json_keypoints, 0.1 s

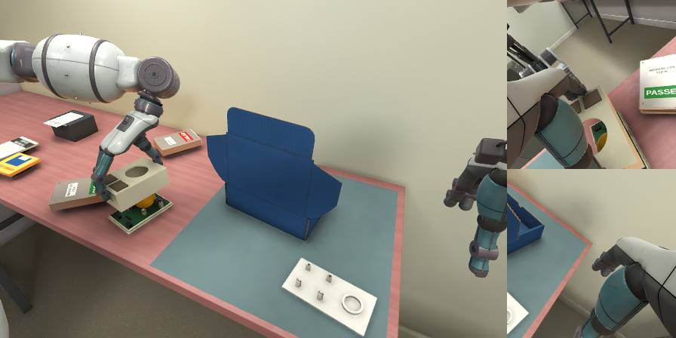R 560 -612 230, 0 -1 -100, 100 0 0, 119, tips 21 -14 152, 30 130 154, 6 130 155. L 591 78 124, 0 0 -100, 96 -29 0, 119, tips 22 21 148, 30 -138 149, 6 -136 153. Camera 152 -403 546, 78 28 -56, 35 -94 2
{"right": {"points": [559.7, -611.4, 349.7, 490.4, -612.1, 229.6, 629.4, -611.9, 229.8], "thumb": [21.3, -13.6, 151.9], "index": [29.9, 129.6, 153.6], "middle": [5.7, 130.3, 154.5]}, "left": {"points": [590.5, 78.4, 244.1, 657.5, 58.3, 124.4, 524.5, 98.6, 123.7], "thumb": [21.5, 21.3, 147.9], "index": [30.5, -137.7, 149.3], "middle": [6.0, -136.4, 152.5]}}

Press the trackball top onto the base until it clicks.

{"right": {"points": [559.4, -611.3, 350.1, 490.2, -612.1, 230.0, 629.2, -611.9, 230.3], "thumb": [21.3, -13.5, 151.9]}, "left": {"points": [590.1, 78.0, 235.6, 657.3, 58.0, 115.9, 524.3, 98.2, 115.2], "thumb": [18.7, -8.7, 152.9], "index": [29.8, -109.4, 156.4], "middle": [6.3, -116.0, 154.7]}}
